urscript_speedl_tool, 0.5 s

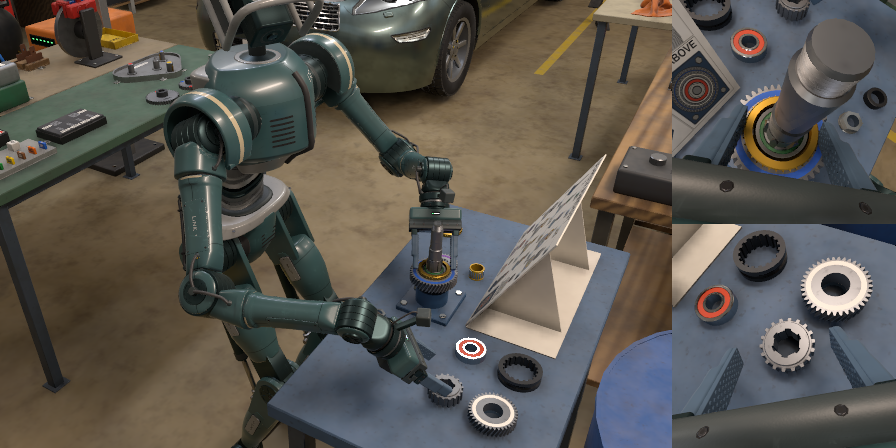R 173 887 880, 70 70 13, 19 -1 -98, 84. L 203 848 1158, -5 71 -70, -100 1 8, 69. Base. Camera 1756, -1 54 84, 100 1 0

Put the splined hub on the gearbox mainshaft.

speedl(in_tool([0.000, 0.000, 0.000, 0.00, 0.00, 0.00]), a=5) # right
rq_move(60) # right
speedl(in_tool([-0.002, -0.002, -0.024, 0.00, 0.00, 0.00]), a=5) # left
rq_move(56) # left
set_base([0.000, 0.000, 0.000])
